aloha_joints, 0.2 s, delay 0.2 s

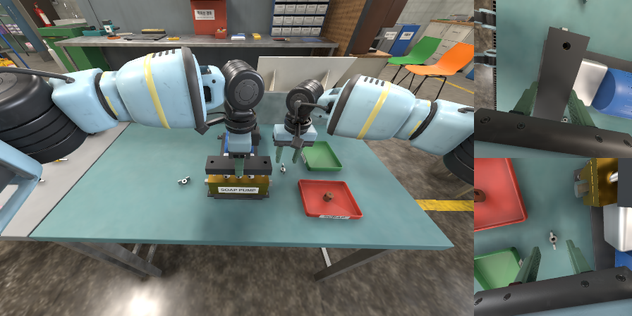R joints 127 29 -97 81 -85 87 -126, 591 -165 62, -1 -1 -100, 3 100 -1, 45. L joints 133 10 -94 85 101 -90 -17, 514 -6 120, -1 0 -100, 100 -2 -1, 50. Torso joints 334. Base. Head 0 45. Camera 219 0 437, 71 0 -71, 0 -100 0
[2.316, 0.179, -1.633, 1.482, 1.761, -1.562, -0.295, 0.45, 2.209, 0.506, -1.684, 1.422, -1.485, 1.518, -2.204, 0.41, 0.334, 0.000, 0.000, 0.000, 0.001, 0.784]

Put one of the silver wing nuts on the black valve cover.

[2.280, 0.180, -1.649, 1.492, 1.728, -1.536, -0.288, 0.36, 2.163, 0.506, -1.701, 1.426, -1.524, 1.469, -2.159, 0.41, 0.334, 0.000, 0.000, 0.000, 0.001, 0.784]
